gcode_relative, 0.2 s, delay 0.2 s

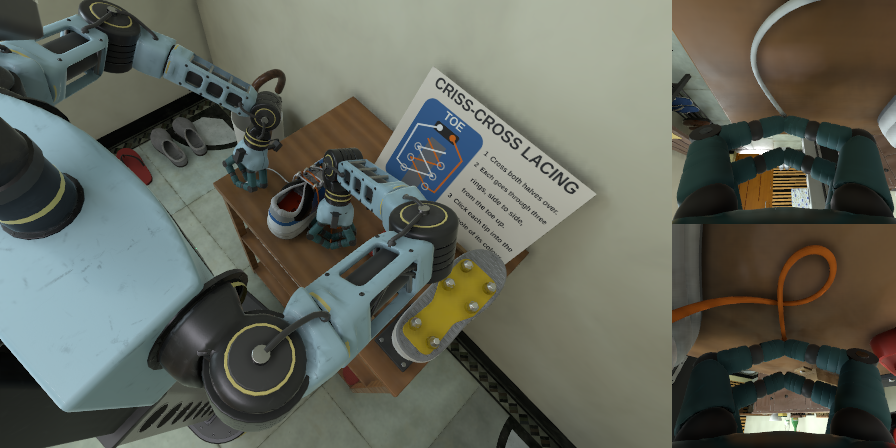R 371 -120 16, -42 -26 -87, 54 -84 0, 0, tips 19 -5 109, 19 6 109, -19 6 108, -19 -5 108. L 349 157 19, -48 3 -88, -11 -99 2, 0, tips 19 6 109, 19 -6 109, -19 -5 108, -19 5 109. Base. Camera 87 -280 820, 38 21 -90, 63 -77 9

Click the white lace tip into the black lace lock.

T1 G91 G1 X13.3 Y-1.8 Z11.5 A6.9 B-3.6 C2.8 S0.0
T1 M100 (thumb) 0.0 1.5 -2.2
T1 M100 (index) 0.0 -2.6 -3.6
T1 M100 (middle) 0.0 -3.5 -2.9
T1 M100 (ring) 0.0 3.0 -2.9
T2 G91 G1 X13.3 Y-3.2 Z12.5 A-6.1 B-6.1 C-4.3 S0.0
T2 M100 (thumb) 0.0 -1.1 -1.0
T2 M100 (index) 0.0 1.0 -1.0
T2 M100 (middle) 0.0 1.1 -1.0
T2 M100 (ring) 0.0 -1.1 -1.0
